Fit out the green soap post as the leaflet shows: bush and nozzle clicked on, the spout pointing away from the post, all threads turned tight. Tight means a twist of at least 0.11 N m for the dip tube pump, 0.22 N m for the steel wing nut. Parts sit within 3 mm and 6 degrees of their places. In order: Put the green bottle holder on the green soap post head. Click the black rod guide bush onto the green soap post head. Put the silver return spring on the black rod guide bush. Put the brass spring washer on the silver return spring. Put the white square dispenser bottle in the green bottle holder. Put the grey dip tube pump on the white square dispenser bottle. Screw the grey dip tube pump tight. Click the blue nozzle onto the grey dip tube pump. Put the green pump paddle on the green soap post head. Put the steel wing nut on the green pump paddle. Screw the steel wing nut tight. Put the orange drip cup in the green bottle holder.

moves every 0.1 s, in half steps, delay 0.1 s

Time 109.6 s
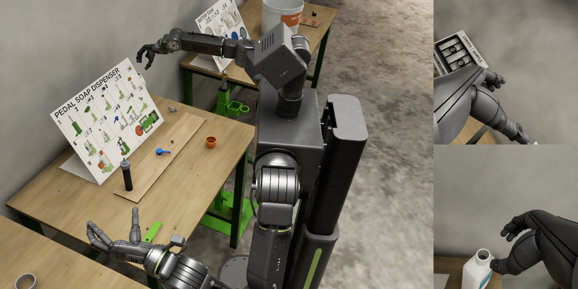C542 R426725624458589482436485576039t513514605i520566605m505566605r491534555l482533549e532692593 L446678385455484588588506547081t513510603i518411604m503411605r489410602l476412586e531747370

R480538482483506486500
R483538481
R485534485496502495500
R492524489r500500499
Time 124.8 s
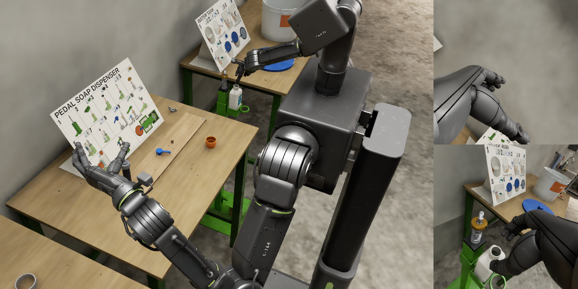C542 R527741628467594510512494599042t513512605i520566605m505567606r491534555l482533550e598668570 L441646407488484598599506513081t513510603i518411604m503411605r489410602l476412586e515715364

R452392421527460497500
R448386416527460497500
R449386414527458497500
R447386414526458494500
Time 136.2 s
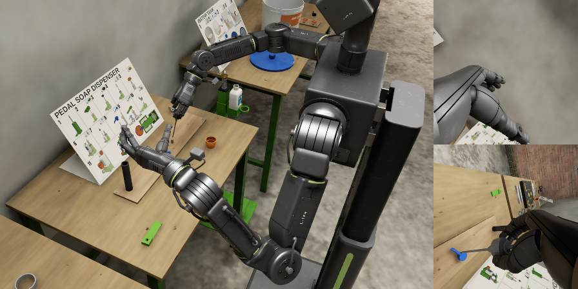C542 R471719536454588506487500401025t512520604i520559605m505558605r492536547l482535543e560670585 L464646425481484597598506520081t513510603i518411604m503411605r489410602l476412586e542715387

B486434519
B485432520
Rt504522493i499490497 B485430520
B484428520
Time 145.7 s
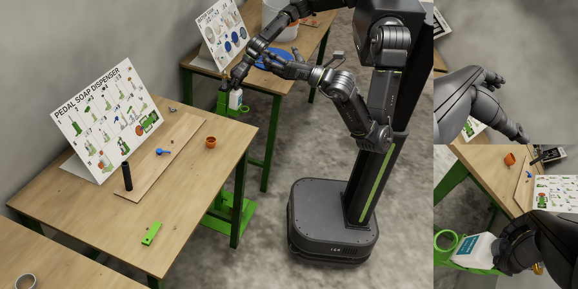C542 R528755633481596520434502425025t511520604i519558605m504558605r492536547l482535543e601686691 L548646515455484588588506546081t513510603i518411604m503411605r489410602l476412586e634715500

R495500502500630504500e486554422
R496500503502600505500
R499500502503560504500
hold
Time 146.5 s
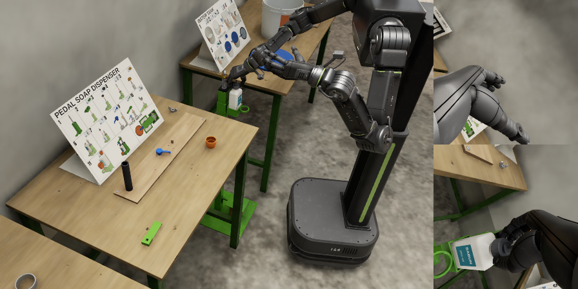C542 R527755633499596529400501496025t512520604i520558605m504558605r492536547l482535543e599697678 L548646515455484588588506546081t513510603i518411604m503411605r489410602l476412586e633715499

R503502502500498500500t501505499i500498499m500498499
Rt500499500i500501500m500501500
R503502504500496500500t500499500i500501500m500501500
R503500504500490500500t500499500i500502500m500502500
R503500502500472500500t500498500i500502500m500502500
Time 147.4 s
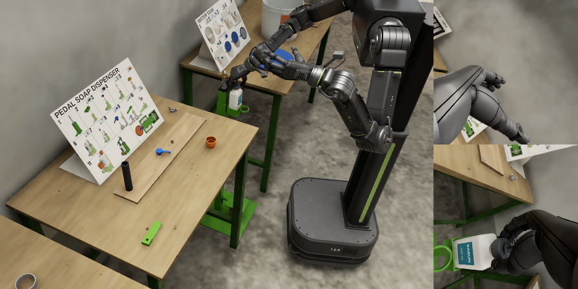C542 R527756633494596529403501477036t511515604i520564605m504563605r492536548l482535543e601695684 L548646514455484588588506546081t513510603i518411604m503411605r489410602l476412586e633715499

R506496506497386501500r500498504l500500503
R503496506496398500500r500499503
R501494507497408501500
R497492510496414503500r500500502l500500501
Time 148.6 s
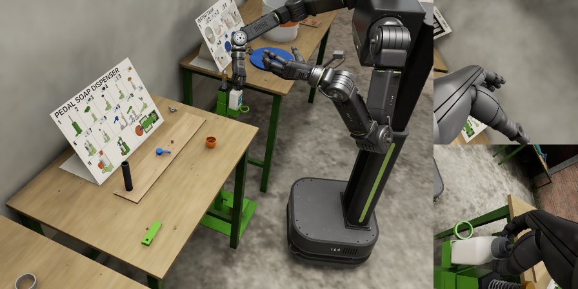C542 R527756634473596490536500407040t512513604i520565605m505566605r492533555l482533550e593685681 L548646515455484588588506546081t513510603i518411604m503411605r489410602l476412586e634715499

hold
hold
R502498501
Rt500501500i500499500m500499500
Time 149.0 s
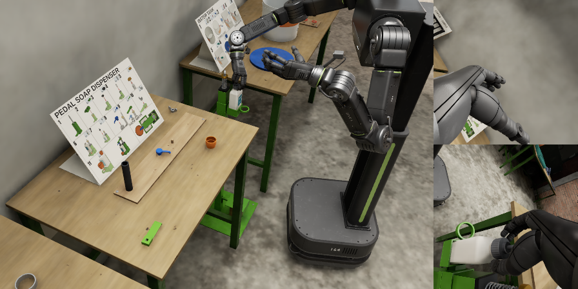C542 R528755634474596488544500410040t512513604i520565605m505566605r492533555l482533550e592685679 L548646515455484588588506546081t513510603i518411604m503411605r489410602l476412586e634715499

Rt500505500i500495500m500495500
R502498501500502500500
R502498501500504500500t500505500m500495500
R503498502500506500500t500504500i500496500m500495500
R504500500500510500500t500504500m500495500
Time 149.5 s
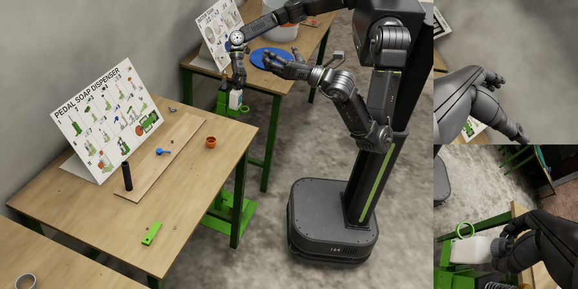C542 R527755633474596488543500410031t513517604i520561605m505561605r492533555l482533550e592685679 L548646515455484588588506546081t513510603i518411604m503411605r489410602l476412586e634715499

R504500500499514502500t500499500i500501500m500495500
R502500501502534501500t501506499i500499500m500498499
R502500501502560501500t502515497i499495499m500494498r500500498l500500498
R503500499500580500500t503524493i499490498m500491496
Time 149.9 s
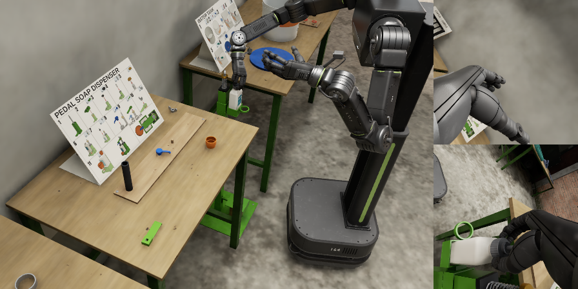C542 R527755633473596491535501406029t512517605i520560605m505558606r492533555l482533550e593685681 L548646515455484588588506546081t513510603i518411604m503411605r489410602l476412586e634715499

R504498497499590502500m499490496r500500497l501500498e523476557
R504498497497592501500t502522493i499488497m499488495l501500498
R504498497497590501500t502521494r500500498e504464530
R505500496496588503500m500488496r500500498l500500498
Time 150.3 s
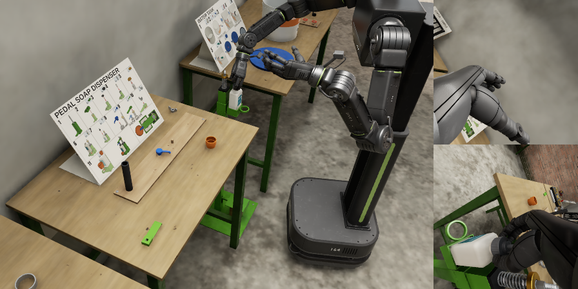C542 R527756634472596504495503400026t513521604i520560605m505558605r492533553l483533548e597682690 L548646515455484588588506546081t513510603i518411604m503411605r489410602l476412586e634715499

R506498494496586503500r500500498l500500498
R504498493496586503500
R500498496498602503500r500500498l500500498
R494500499501624503500
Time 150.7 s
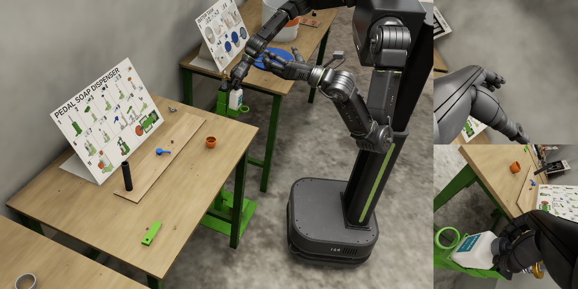C542 R528756633478596517444502417025t512520604i520559605m505558605r492533551l482533545e599683692 L548646515455484588588506546081t513510603i518411604m503411605r489410602l476412586e634715500

R493498501500634504500e501574432
R495498502500630504500t503522493r500501499l500501499
R497498501502598505500
R500498500503558504500
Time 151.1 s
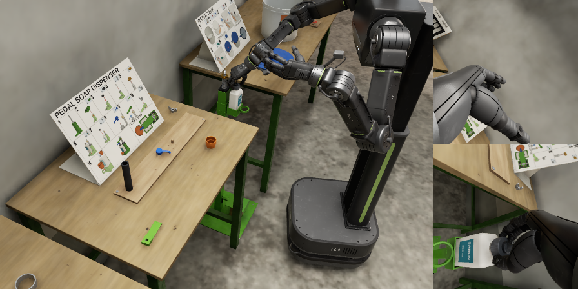C542 R527756633493596527404501471025t512520604i520559605m505558605r492533549l482533544e601694684 L548646515455484588588506546081t513510603i518411604m503411605r489410602l476412586e634715499

R503498502502526501500
Rr499501499l500501499
hold
hold
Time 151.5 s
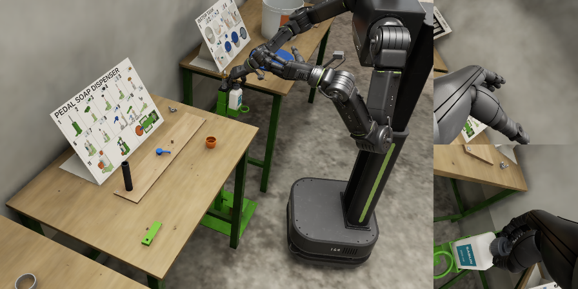C542 R527756633499596528400500496025t512520604i520559605m505558605r492534548l482534543e600697679 L548646514455484588588506546081t513510603i518411604m503411605r489410602l476412586e634715499

Rt502515496i499493498m500492497
R502498501500496500500t501504500i500498500m500498500
R502498501500494500500t500499500i500501500m500501500
R502498501500490500500t500499500i500502500m500502500
R503498502500474500500t500499500i500502500m500502500
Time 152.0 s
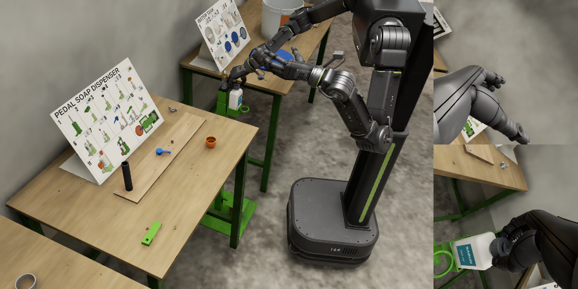C542 R527756633499596529400501495028t512518605i521559605m505558606r491535548l482535543e600697679 L548646514455484588588506546081t513510603i518411604m503411605r489410602l476412586e634715499

R503498502500452500500t500498500i500502500m500502500
R505500503500414500500t500494500i500506500m500506500r500500502l500500501e511464559
R507500504500384500500t500495500i499505500r501498503l500498504
R508498507500378500500i499503500r500499505l500499503
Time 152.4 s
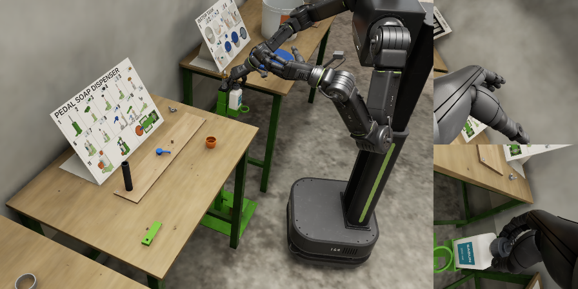C542 R527756633493596528404501472034t512516605i521563605m505562606r491535548l482535543e601695684 L548646514455484588588506546081t513510603i518411604m503411605r489410602l476412586e634715499

R508498507497386501500r500500503l501499505
R505496507496396500500r500500502
R502496508497406501500t501500500r500500502l501499503
R497494510497414501500
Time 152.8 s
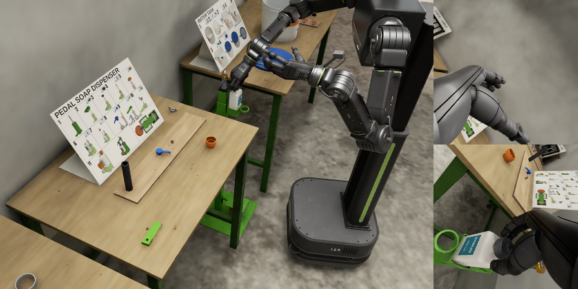C542 R528756633479596520437502423041t512513605i520566605m505566606r492534552l482533547e599684692 L548646515455484588588506546081t513510603i518411604m503411605r489410602l476412586e634715500

R495494509499416502500r500500502l500500501
R498494503497414501500l500500501
R502494501496406500500
R502496501496402500500
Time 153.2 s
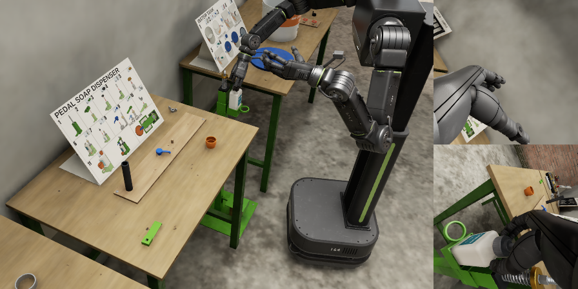C542 R528756634473596508481503402041t513512605i520566605m505566606r492533554l482533550e597681691 L548646515455484588588506546081t513510603i518411604m503411605r489410602l476412586e634715500

R503496499496412500500r500500501
R503498499496432500500
R503498499497458501500
R503498502
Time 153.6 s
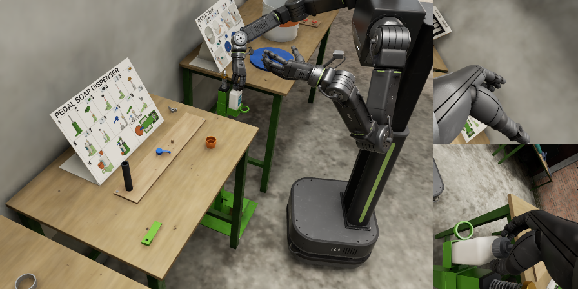C542 R527756634473596490536500407041t513512605i520566605m505566606r492533555l482533550e593685681 L548646515455484588588506546081t513510603i518411604m503411605r489410602l476412586e634715500

hold
hold
hold
Rt500501500m500499500
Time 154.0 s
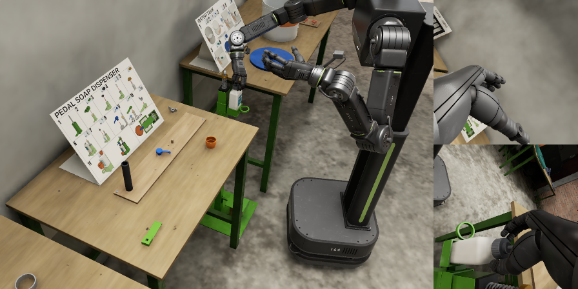C542 R528756634474596487544500410041t513512605i520566605m505566606r492533556l482533550e592685679 L548646515455484588588506546081t513510603i518411604m503411605r489410602l476412586e634715500

R502498501502502501500t500505500i500495500m500494500
R502498501500504500500
R502498501500506500500t500505500m500494500
R503498499500506500500t500505500i500496500m500494500
R504498500500510500500t500505499i500496500m500494499
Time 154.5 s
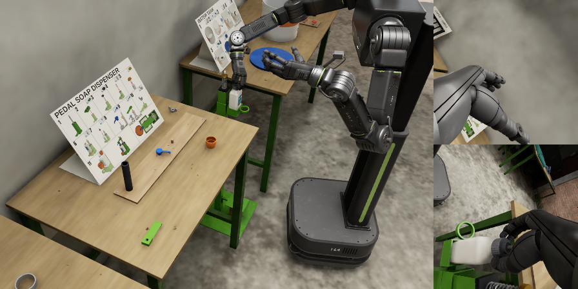C542 R527756634474596488543500410032t513516605i520562605m505561606r492533556l482533550e592685679 L548646515455484588588506546081t513510603i518411604m503411605r489410602l476412586e634715500

R503500502500518500500t500500499i500496500m500499499
R502500501500542500500t500501499i501500500m500498499
R503500499500568500500t501511498i500497499m500494498r500501499l500500499
R503500499500584500500t502520495i499494498m500490497r500500498l500500498
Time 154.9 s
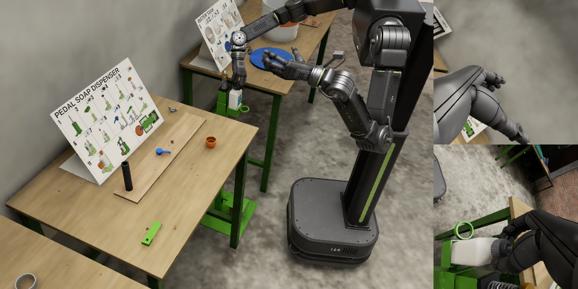C542 R527756633473596491533501405030t512516604i520558605m505559605r492533556l482533550e593685682 L548646515455484588588506546081t513510603i518411604m503411605r489410602l476412586e634715500

R505498498499590502500t503525493i498490497m499488496r500500497e520470555
R504498497499592502500l501500498
R505498496499590502500t502522494r500500498l501500498e502466526
R506498494496586503500i499490498m500488496r500500498
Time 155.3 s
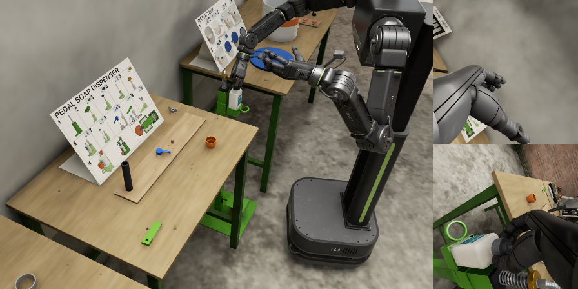C542 R527756634472596507484503401026t513520604i520558605m505558605r492533553l482533548e597682691 L548646515455484588588506546081t513510603i518411604m503411605r489410602l476412586e634715499

R504498493496584503500r500500498l500500498
R500498496496590503500
R497498498498610503500r500500498l500500498
R495498502500630504500e511578447
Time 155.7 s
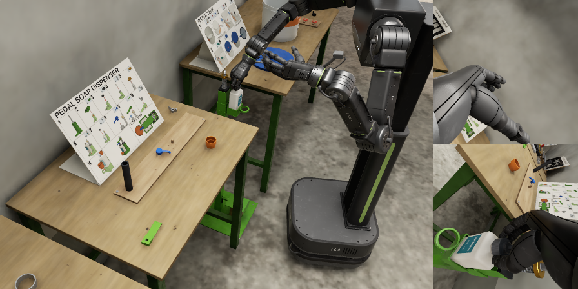C542 R528756633479596518441502419026t513520604i520558605m505558605r492533551l482533546e599683692 L548646515455484588588506546081t513510603i518411604m503411605r489410602l476412586e634715499

R495498502500634504500
R495498502500624504500r500501498l500501499
R497498501501586503500
R502498501
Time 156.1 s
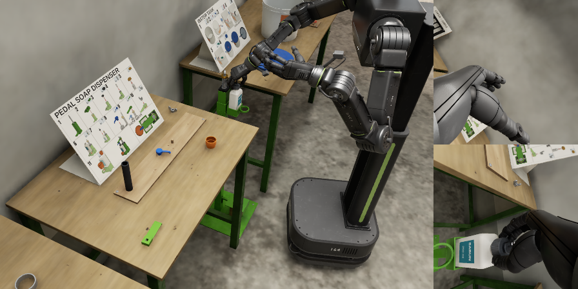C542 R527756633494596527403501476026t513520604i520558605m505558606r492533549l482533544e600695683 L548646515455484588588506546081t513510603i518411604m503411605r489410602l476412586e633715499

hold
R505498503502506501500
Ri498489497r499501499l500501499
hold
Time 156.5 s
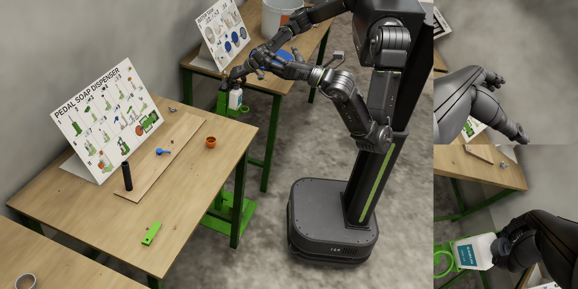C542 R527756633499596528400501496026t513520604i520558605m505558606r492534548l482534544e600697679 L548646515455484588588506546081t513510603i518411604m503411605r489410602l476412586e633715499

hold
hold
R502498501500498500500t501516496i499492498m500491497r500501500
R502498501500496500500t500506499i500497499m500497499
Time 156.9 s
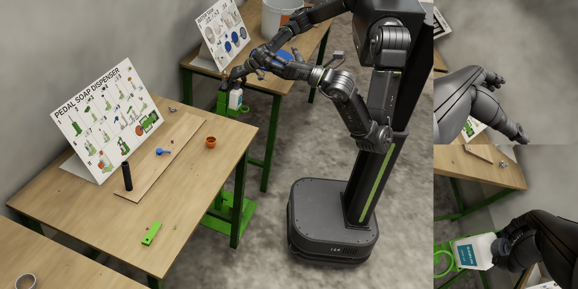C542 R528756633499596529400500497026t513520604i520558605m505558606r491535547l482535543e600697679 L548646514455484588588506546081t513510603i518411604m503411605r489410602l476412586e633715499

R501498503500494500500t500499500i500501500m500501500r500499500
R501500503500492500500t500499500r500499500
R503500502500474500500t500499500i500502500m500502500
R503498502500452500500t500498500i500502500m500502500
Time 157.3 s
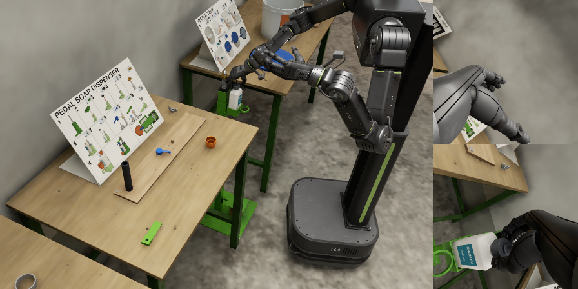C542 R527756633498596529400501493030t513517605i520560605m505560606r491534547l482535543e600697679 L548646515455484588588506546081t513510603i518411604m503411605r489410602l476412586e633715499

R505498503500414500500t500495500i500506500m500507500r500500501l500500501e511462559
R507500504500384500500r500500503
R509498505498376499500t500497500i500503500m500504499l500498504
R508498507497384501500i500501500r500499506l500499503
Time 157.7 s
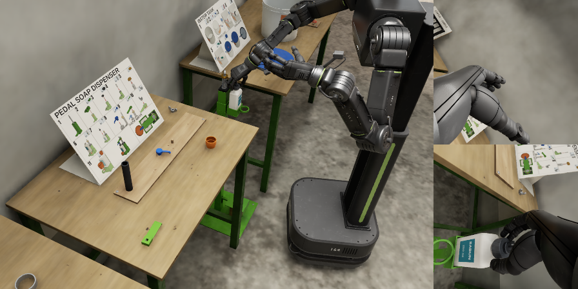C542 R528756633488596527411502455038t513514605i520565605m505565606r491534548l482535544e601692687 L548646514455484588588506546081t513510603i518411604m503411605r489410602l476412586e634715500

R503496506496396500500l501498503
R501496507497408501500l501499503
R495494509497416501500m501500500r500500502
R496492507498420503500
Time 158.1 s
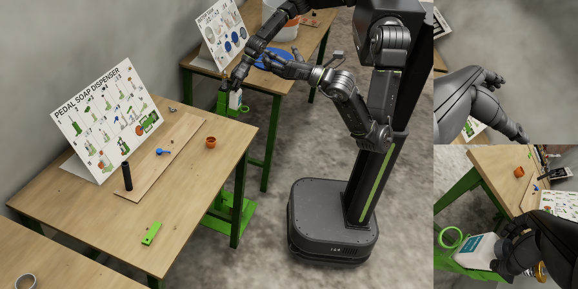C542 R528757633476596515454502411040t513513605i520566605m505566605r492533554l482533548e598681692 L548646515455484588588506546081t513510603i518411604m503411605r489410602l476412586e634715500

R498494503497416501500l500500501
R502494501496408500500
R503496502496402500500
R502496501496410500500
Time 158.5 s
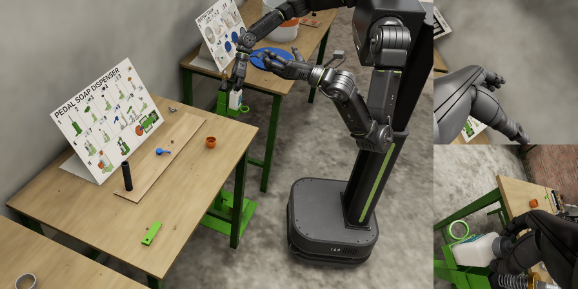C542 R527756634472596503499503400040t513513605i520566605m506566605r492533555l482532549e596682689 L548646515455484588588506546081t513510603i518411604m503411605r489410602l476412586e634715500

R503498499497428501500
R503498499499456502500
hold
hold
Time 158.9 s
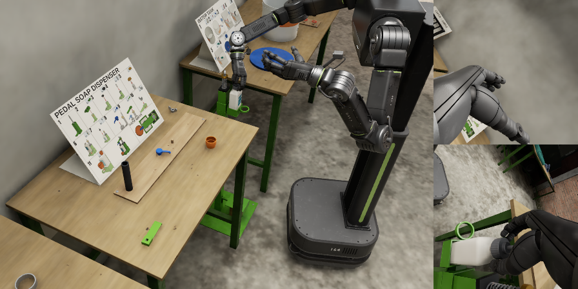C542 R527756633474596488542500409040t513513605i520566605m506566605r492533555l482532549e592685679 L548646514455484588588506546081t513510603i518411604m503411605r489410602l476412586e634715500

R503498502500498500500
hold
hold
hold
R502498501500502500500t500505500i500495500m500495500
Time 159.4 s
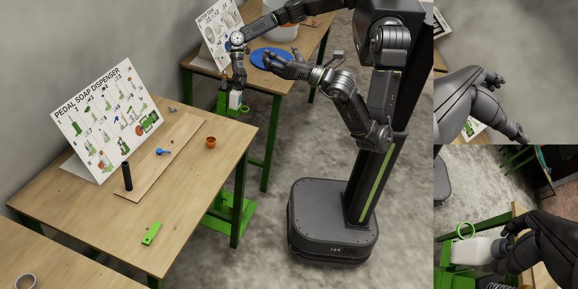C542 R528756633474596488544500410040t513513605i520566605m506566605r492533555l482532549e592685678 L548646515455484588588506546081t513510603i518411604m503411605r489410602l476412586e634715500

R502498501500504500500
R502498501500506500500t500505500i500495500
R503498502500506500500t500505500i500495500m500495500
R503498502500510500500i500495500
